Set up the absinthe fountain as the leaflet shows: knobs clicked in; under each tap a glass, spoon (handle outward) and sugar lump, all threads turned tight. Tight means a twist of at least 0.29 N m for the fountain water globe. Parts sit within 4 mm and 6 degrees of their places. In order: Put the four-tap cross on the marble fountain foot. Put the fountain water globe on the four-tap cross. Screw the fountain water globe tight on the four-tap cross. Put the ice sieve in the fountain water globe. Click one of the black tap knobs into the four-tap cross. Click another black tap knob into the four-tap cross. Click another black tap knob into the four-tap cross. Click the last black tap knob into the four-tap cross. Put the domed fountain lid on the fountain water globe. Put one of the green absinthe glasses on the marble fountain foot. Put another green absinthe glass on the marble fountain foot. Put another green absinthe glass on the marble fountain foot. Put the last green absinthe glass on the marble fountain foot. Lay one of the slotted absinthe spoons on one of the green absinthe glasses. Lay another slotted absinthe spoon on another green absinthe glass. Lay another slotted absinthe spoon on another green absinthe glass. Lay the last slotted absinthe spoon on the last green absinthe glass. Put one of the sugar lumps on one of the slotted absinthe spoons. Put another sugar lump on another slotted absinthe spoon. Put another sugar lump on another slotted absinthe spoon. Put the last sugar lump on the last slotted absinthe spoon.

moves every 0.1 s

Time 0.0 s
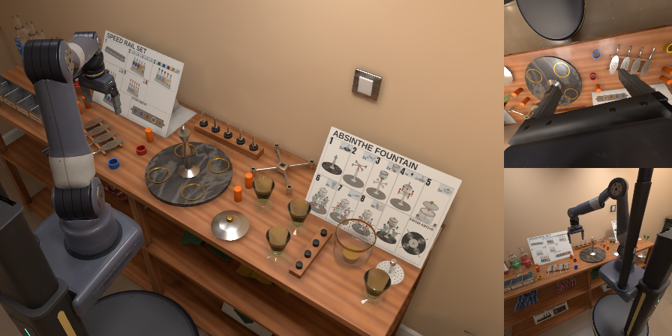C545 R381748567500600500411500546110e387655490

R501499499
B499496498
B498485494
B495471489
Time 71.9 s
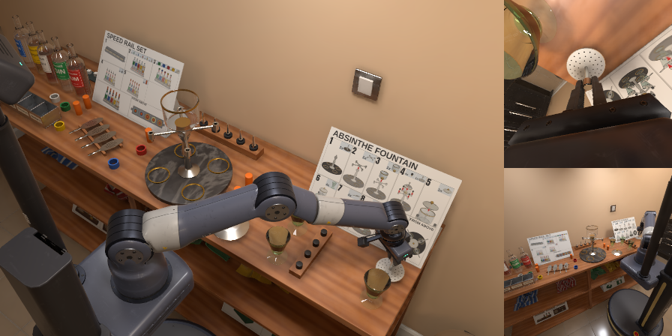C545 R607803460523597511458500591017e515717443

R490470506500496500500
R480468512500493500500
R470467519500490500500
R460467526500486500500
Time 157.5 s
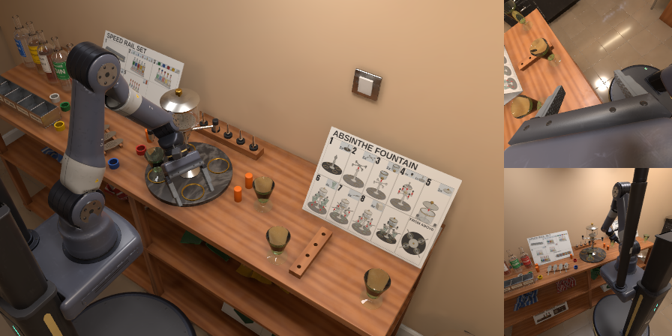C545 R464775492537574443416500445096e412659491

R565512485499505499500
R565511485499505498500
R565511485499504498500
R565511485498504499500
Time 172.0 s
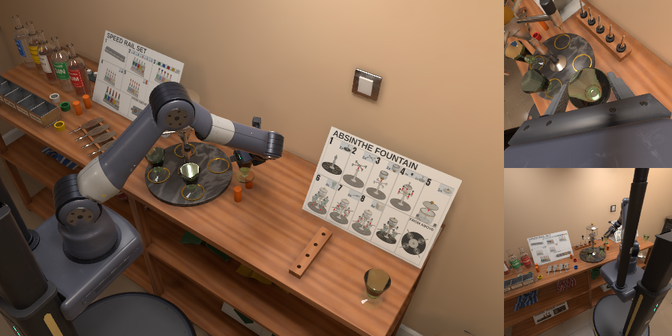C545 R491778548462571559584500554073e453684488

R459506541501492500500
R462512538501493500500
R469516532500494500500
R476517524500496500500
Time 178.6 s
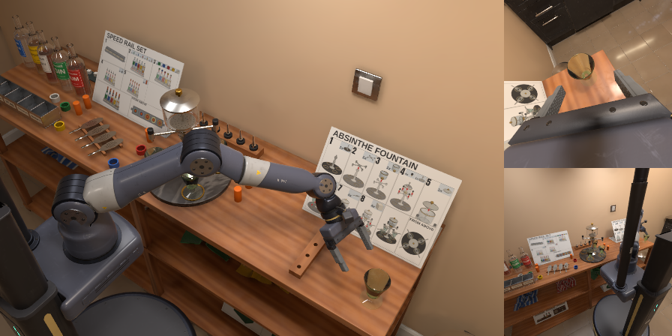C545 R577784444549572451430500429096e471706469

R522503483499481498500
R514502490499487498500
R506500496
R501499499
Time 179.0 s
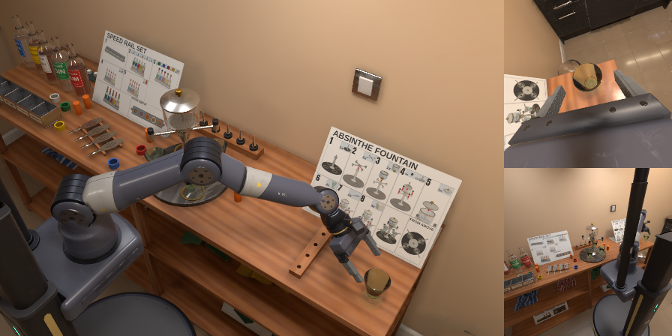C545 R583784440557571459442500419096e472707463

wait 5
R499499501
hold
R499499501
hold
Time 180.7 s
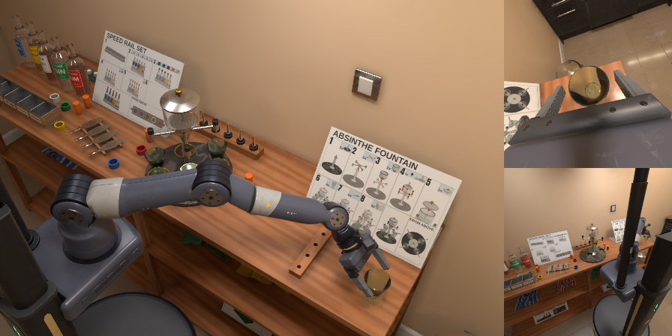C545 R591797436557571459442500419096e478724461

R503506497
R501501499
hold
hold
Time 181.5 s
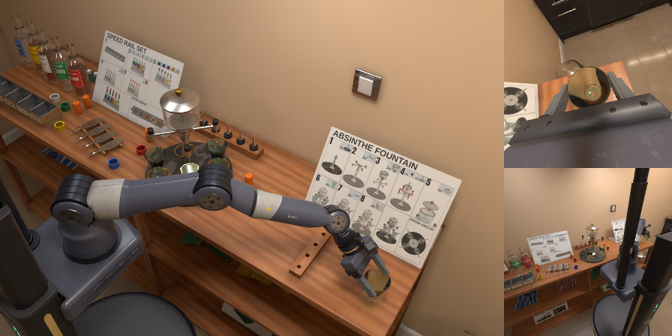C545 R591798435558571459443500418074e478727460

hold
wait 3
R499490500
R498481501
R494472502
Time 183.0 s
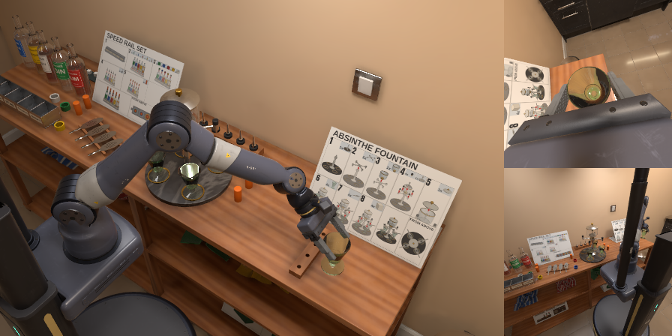C545 R558767446560570461445500416073e453679465

R443469517500498500500
R442468518500498500500
R443469518
R443469518500499500500
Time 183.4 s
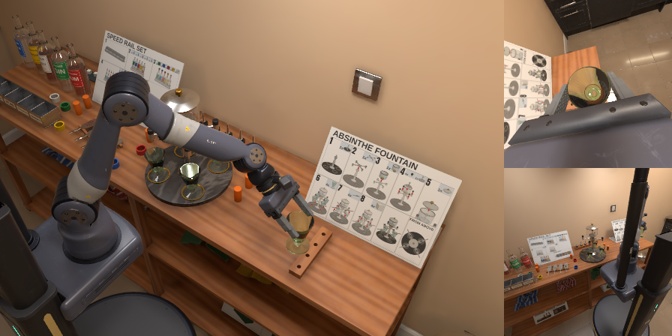C545 R533754454561570463448500415073e431662467

R443468518500498500500
R444469517
R444468517500499501500
R444468517500498500500
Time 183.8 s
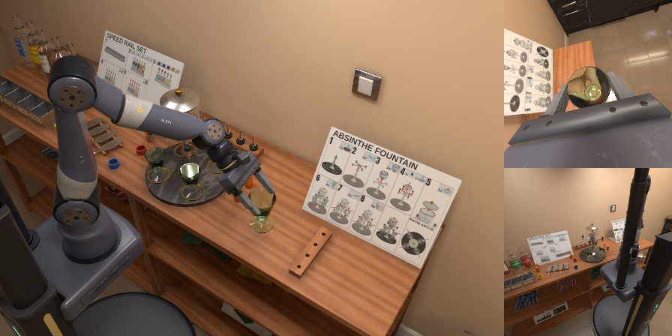C545 R508741461562570465450500413073e404653466

R444468518500498500500
R444469518500498500500
R445471519
R446475521500499501500
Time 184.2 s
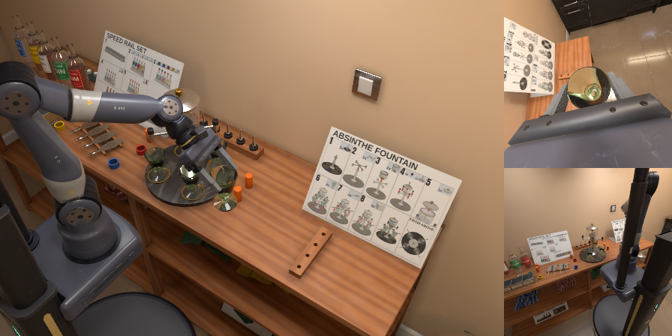C545 R484727469563570466453500412073e376652457

R448481525500498501500
R452492531501498500500
R456503537501498500500
R459514543
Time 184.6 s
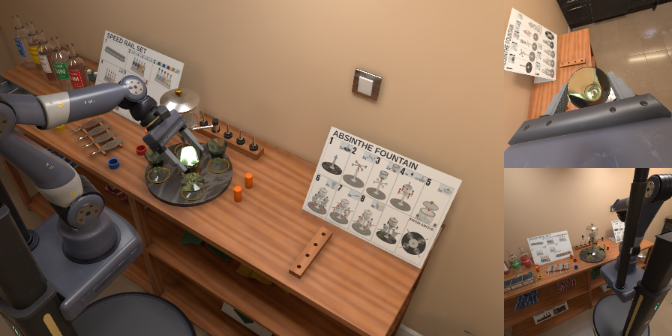C545 R462724482564570469455501411073e369655443

R460521547500498501500
R461524549
R464522545500499501500
R478514529
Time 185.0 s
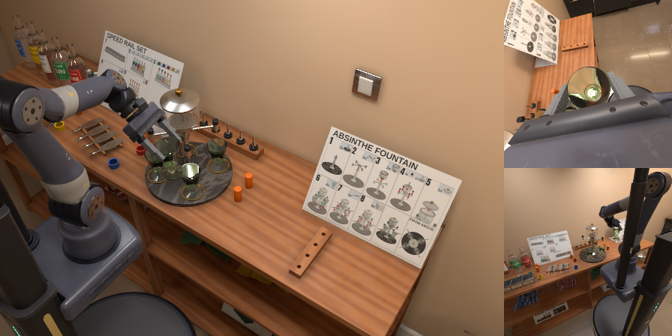C545 R444733502565570470457500410073e384652449

R493505510
hold
hold
hold
hold
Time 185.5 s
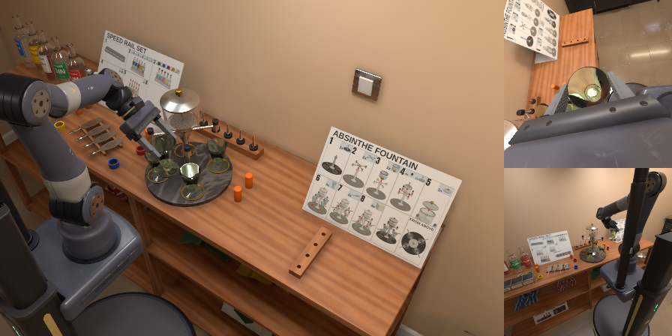C545 R443735504564571470457500410073e385652451

R501500501
R502500501
hold
hold
hold
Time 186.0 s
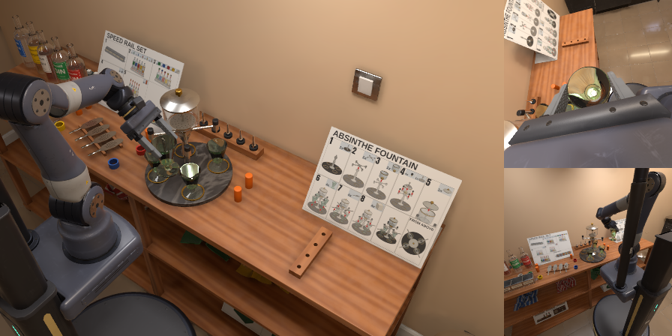C545 R443735505564571470457500410073e385652452

R483510520500499500500
R466521540500498500500
R459525550500498500500
R461524547501498500500
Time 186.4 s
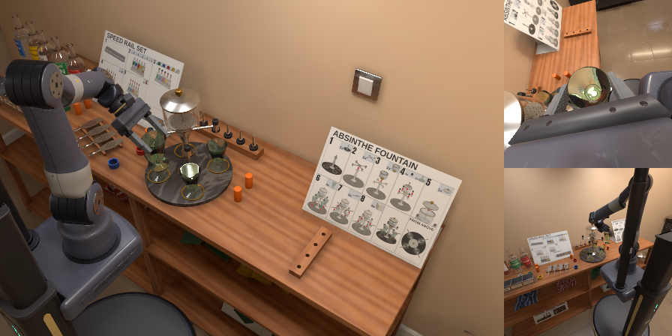C545 R431742518565570471459500409073e388651467

R460525548
R461525547500498501500
R461525547500498501500
R460525548
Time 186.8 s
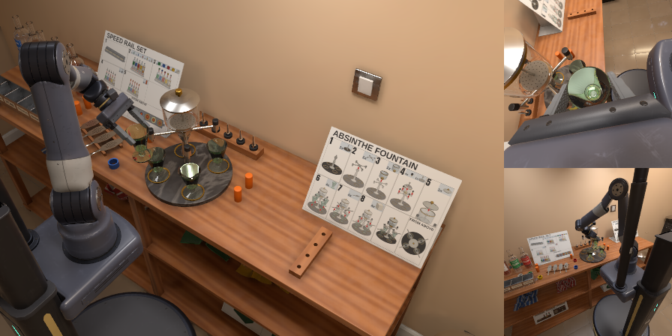C545 R414753539566570473462500408073e384656492

R461524547500498500500
R463525546
R472525544501498500500
R485524542
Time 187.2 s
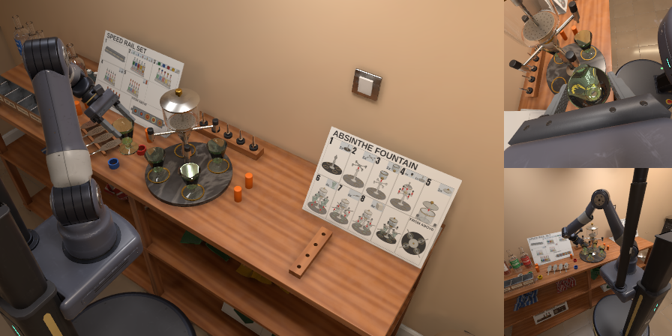C545 R398764560567570474464500407073e376667513

R506523538
R524523535500499501500
R541522531
R552522529
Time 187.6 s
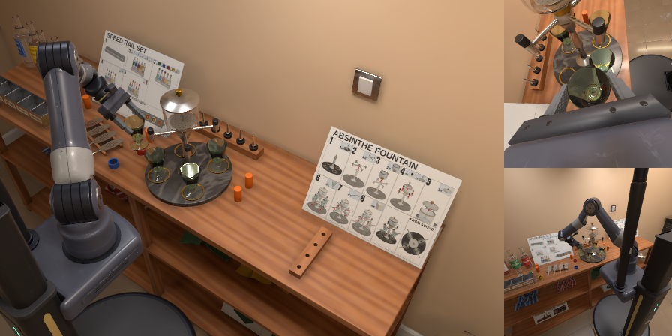C545 R406774576566571475465500406073e378678526

R557523527
R556522526
R550519522
R542516517
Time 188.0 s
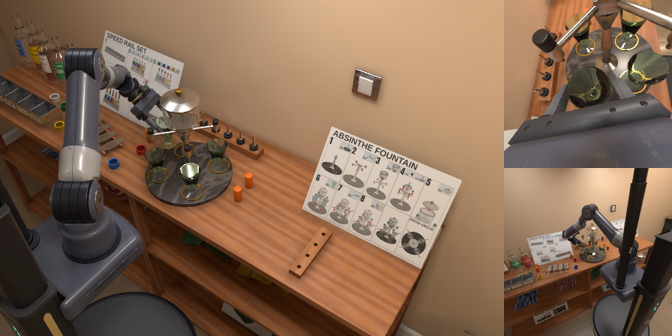C545 R429784587566571475465500406073e390689536

R532513510
R523510504
R516506499
R509504497
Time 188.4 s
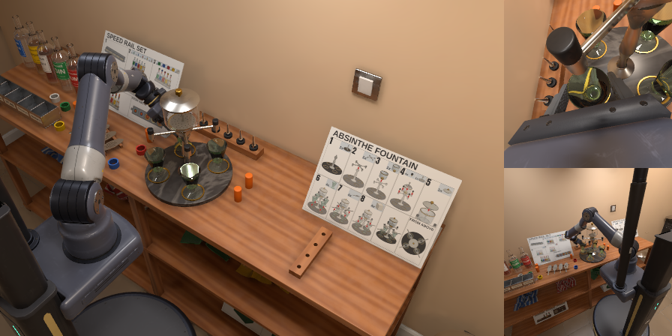C545 R440789590566571475465500406073e396694539

R505502497
R504501497
hold
hold
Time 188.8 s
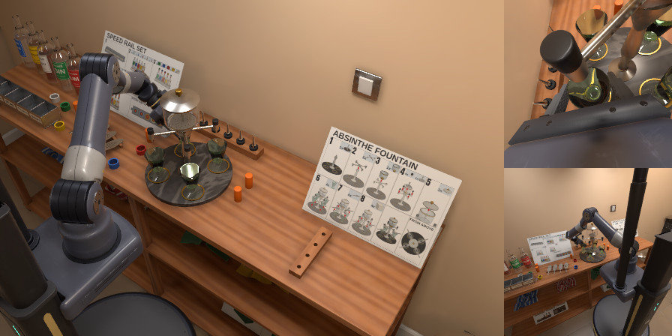C545 R442790589566571475465500406073e397694539

hold
hold
R500499499
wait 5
R500498497
hold
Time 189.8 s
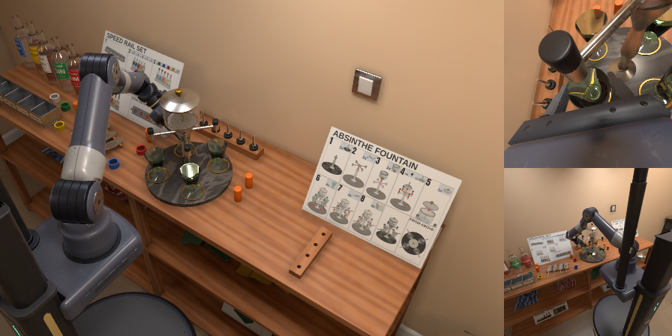C545 R442790589566571475465500406073e397694539

R500498498
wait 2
R499500497
R499502496
R499504496
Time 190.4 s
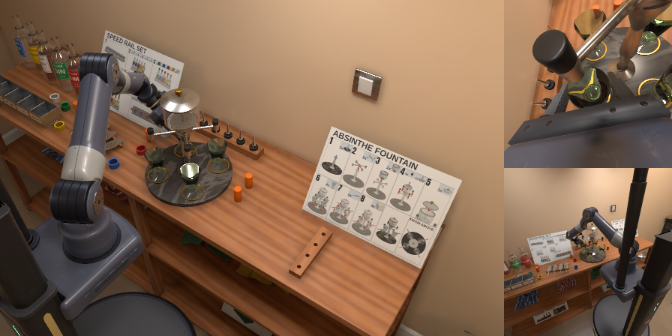C545 R441791589566571475465500406073e397694539

R499505496
R500504497
R500503498
R500501499
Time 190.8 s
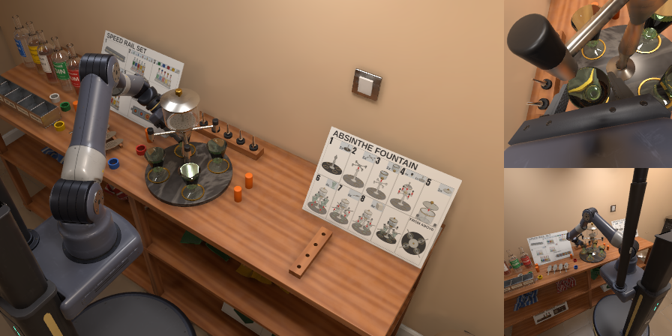C545 R441793588566571475465500406073e397695540

R500500499500500500524
hold
hold
hold
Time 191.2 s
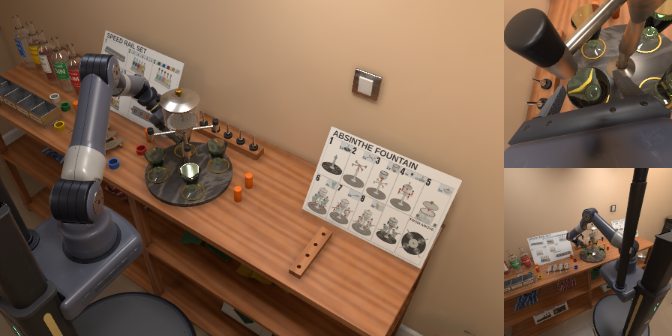C545 R441793588566571475465500406096e396695540

hold
hold
R494492501
R488485504
R482480506
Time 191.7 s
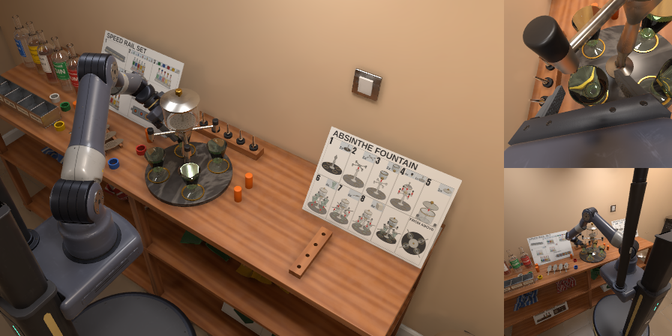C545 R438790589566571475465500406097e395694539

R477479506501498500488
R469481506501494502500
R461485506501489504464
R452494504501482507500
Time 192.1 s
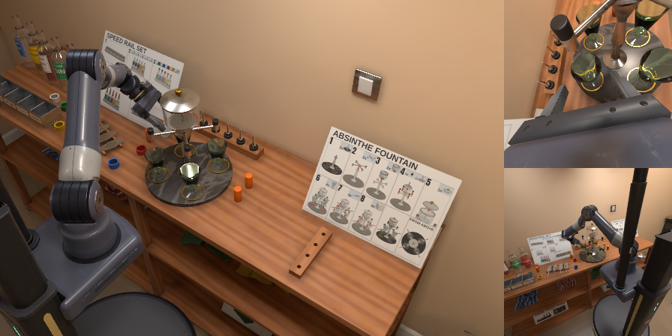C545 R425783592566573482474500404079e388688536

R444501503502476510460
R438507501501473512500
R435513499499472512470
R433518497499472510500
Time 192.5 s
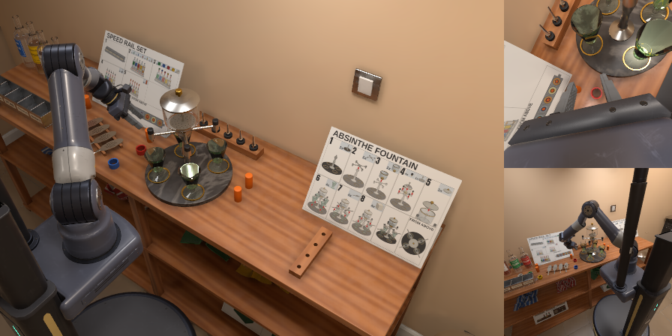C545 R398786593556583507513500401043e377680528

R434521495498474509500
R437524493498478507500
R438526492498479506500
R445524492498481505500
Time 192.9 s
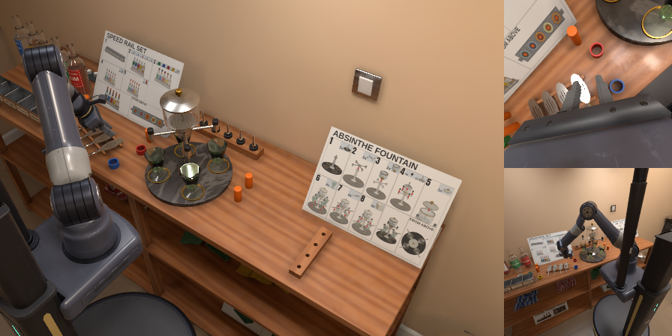C545 R370796591542588522547500412031e365681526

R452521493498484504500
R466515495498489503500
R479509497499493502500
R491504498
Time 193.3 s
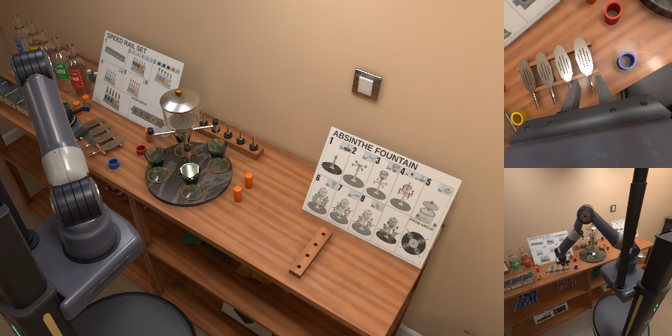C545 R354803589534590527562500422031e358684526

R497501499500499501500
hold
hold
hold
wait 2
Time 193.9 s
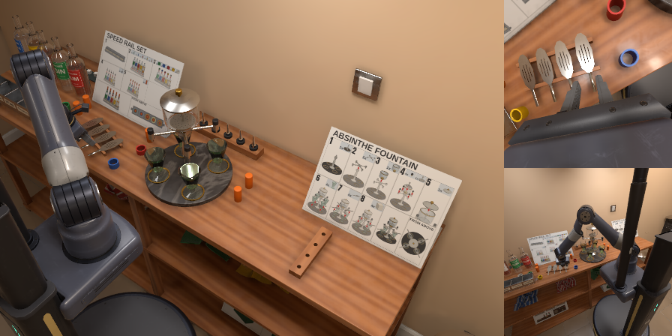C545 R353804588533590527563500422031e358684526

R502499500
hold
hold
hold
R500508498
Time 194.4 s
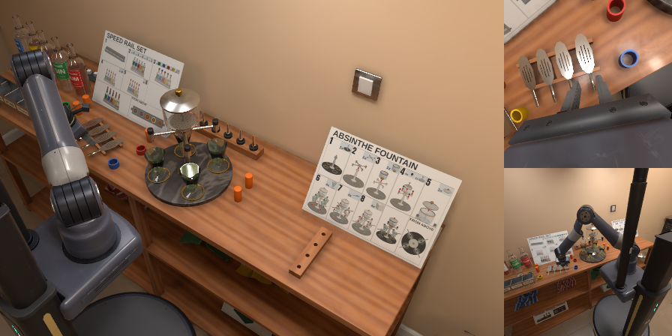C545 R354804589533590527563500422031e358684526

R499517496
R499522495499499500500
R500523496
R501521498
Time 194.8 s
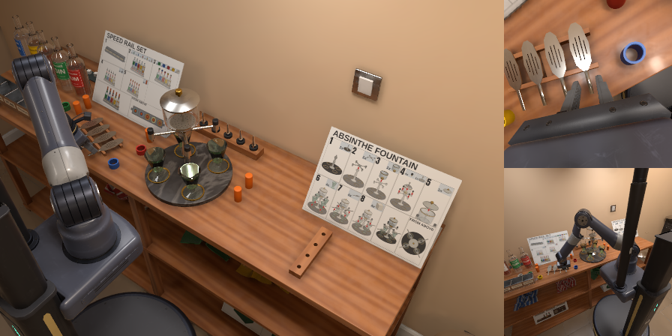C545 R353814587533591526563499423031e356690529

R500518498
R500512499
R501507499
R501503499
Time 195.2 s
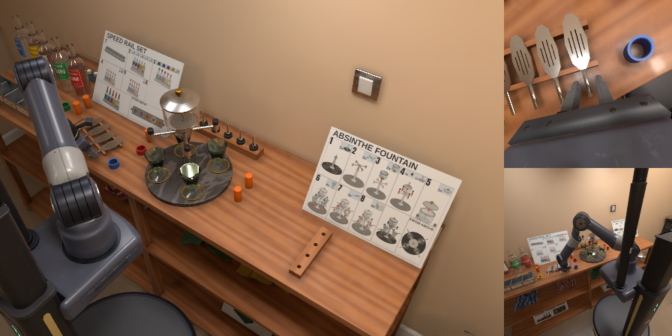C545 R353819587533591526563500423031e354694532

hold
hold
R500499499501500500469
hold
R501499499500500500500
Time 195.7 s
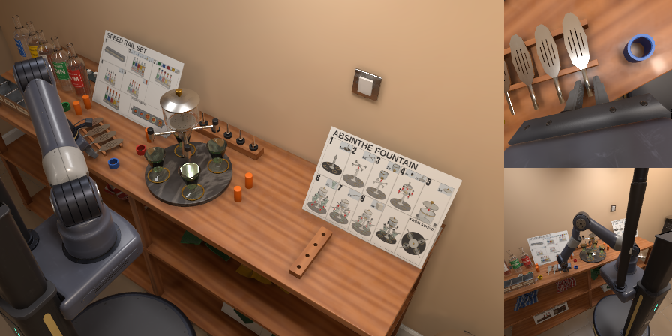C545 R353819587533590527563500423017e354694532

R501499500
hold
hold
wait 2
R500491499
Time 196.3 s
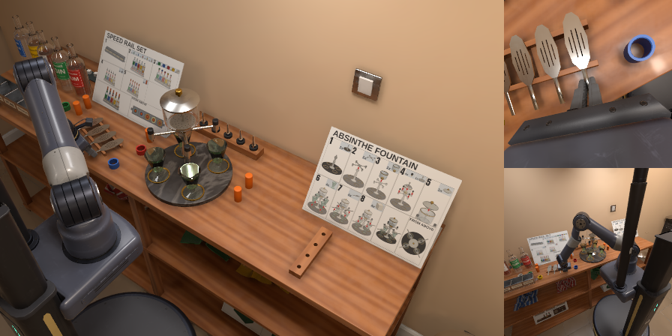C545 R353819587533591527563500423007e354694532

R501482499
R504475496500501500500
R509470493500503500500
R518466488500506500500
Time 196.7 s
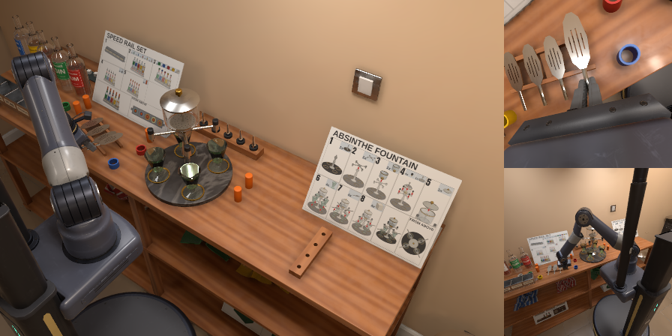C545 R355809586533591526562500421007e357686527

R528465481500509500500
R537467475500511500500
R544468470500513500500
R548471465500514499500
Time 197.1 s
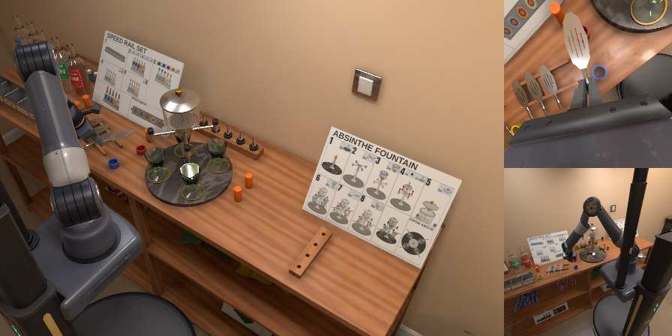C545 R370794576536591521549501413007e367673517

R549476463500514499500
R548482462499513499500
R546487462499513500500
R538493468500511500500
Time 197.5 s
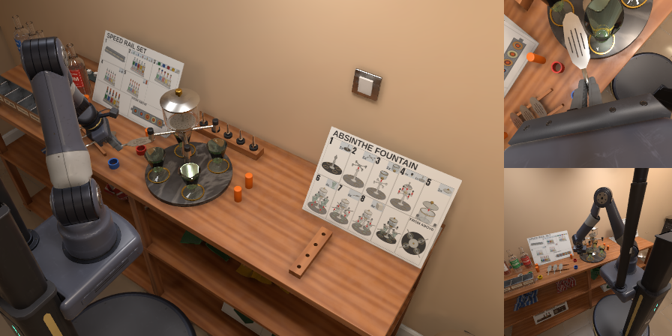C545 R391786560540591513530500405007e378663506

R530498476500508499500
R520502486
R511504494500502500500
R506505498
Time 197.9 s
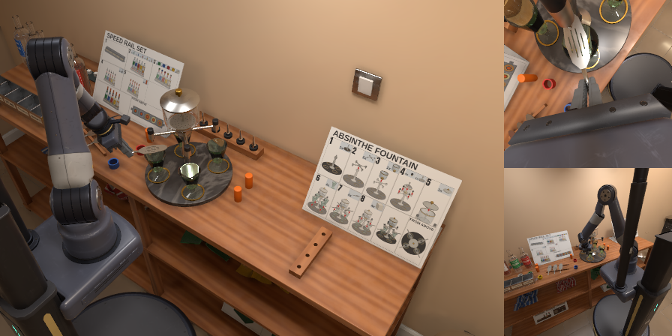C545 R400787553541591510523500403007e382661504

R504503499
hold
R500500499
hold
hold
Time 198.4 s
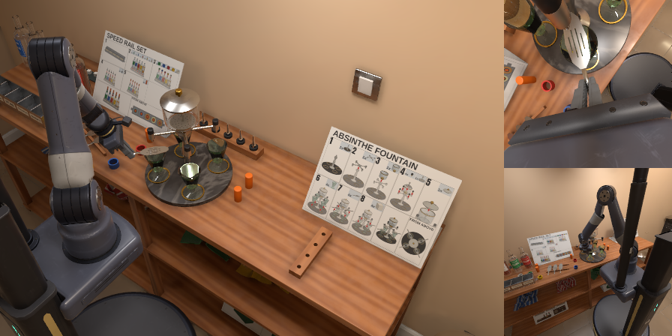C545 R401788553541591510522500403007e383662505

hold
R502502500
R502504500
R502506499
R501507499
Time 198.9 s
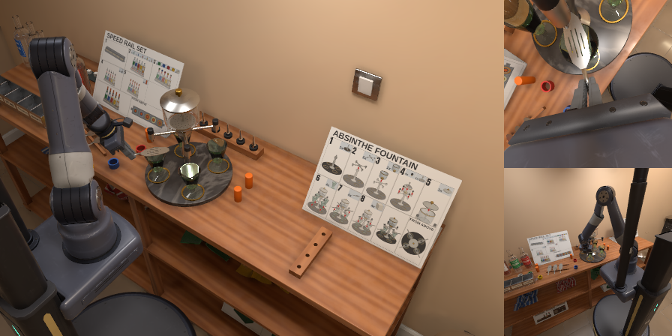C545 R401789553541591510523500403007e383663506

R501506499
R501504499
hold
R500501499500500500523
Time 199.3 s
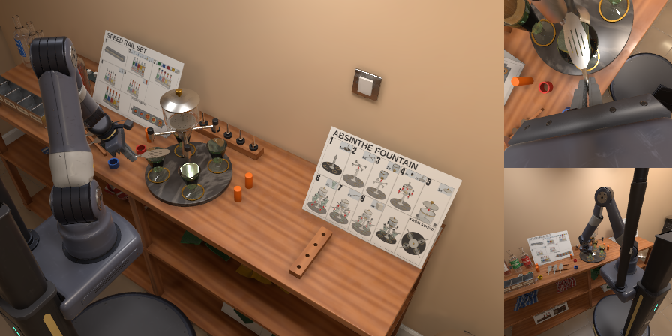C545 R401791553542590510523500403007e382664508

hold
hold
hold
hold
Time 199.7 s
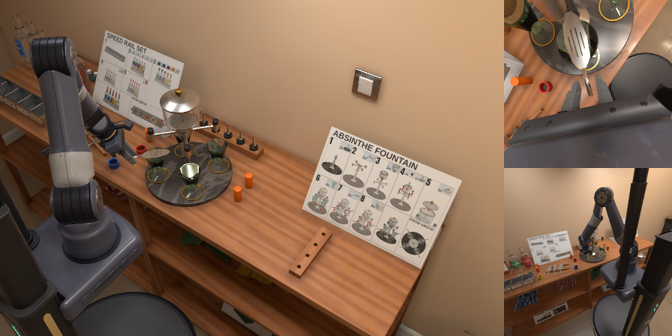C545 R401792553542590510523500403030e382664509

hold
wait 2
R500491499
R499483501
R493482506500498501500
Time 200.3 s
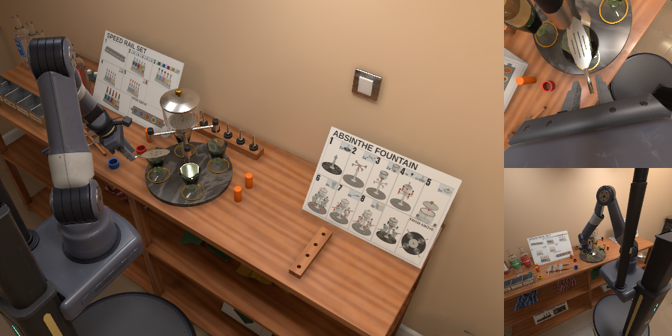C545 R400787554541591510523500403030e383662505

R485487512499497502500
R474496521499495503500
R464506528499493504500
R457514534499492505500
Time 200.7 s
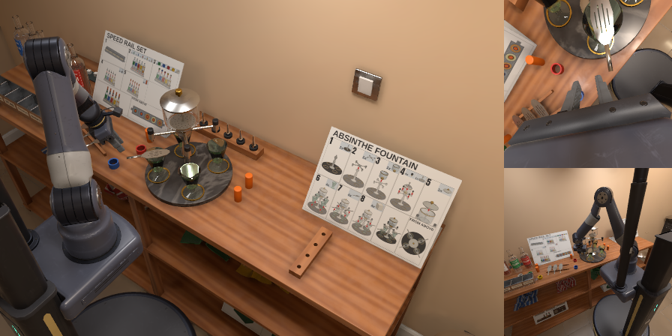C545 R387787564536593512531500405030e379664507

R454519538499492505500
R452521539498491505500
R451521539498490505500
R452519538498489505500
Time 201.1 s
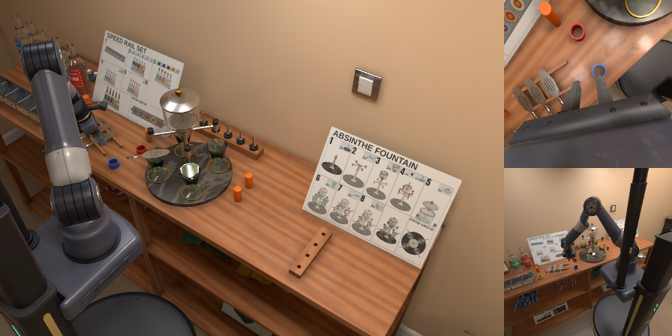C545 R366796581528595513544499410030e369674520

R451519538498488506500
R455517534498487506500
R462514528498488505500
R474509519498490503500
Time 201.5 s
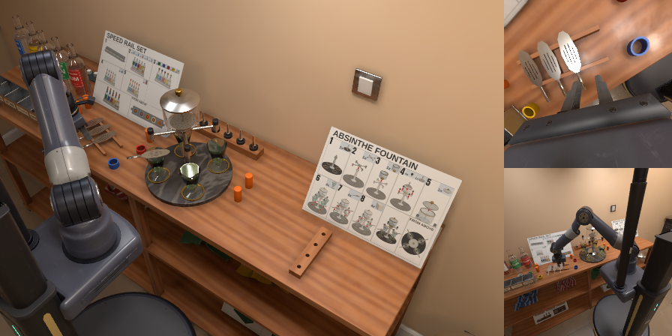C545 R348803595519597513559499419030e361687530

R483505512499493502500
R492502506500496502500
hold
hold
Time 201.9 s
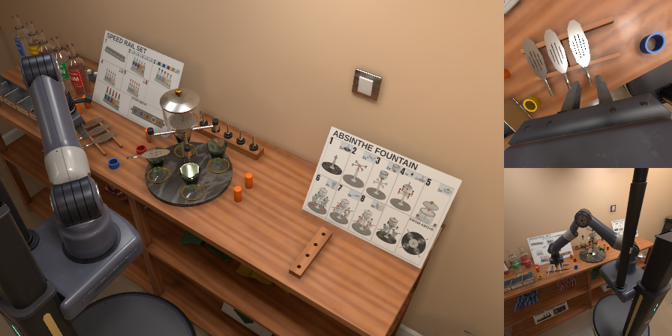C545 R344804597516598513564500423030e360690532

hold
hold
R500508499
R499517499
R499522499
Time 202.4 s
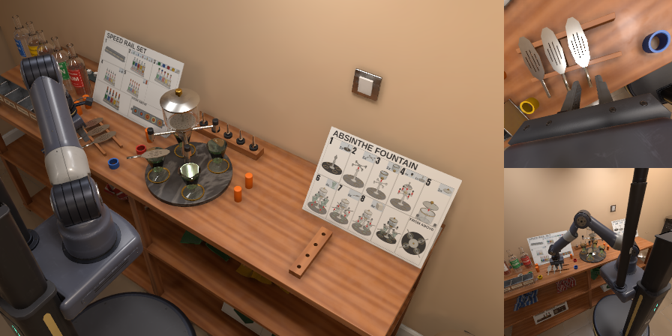C545 R344808597516598513563500423030e359693533

R499522499
R500521499
R500517500
R500512499
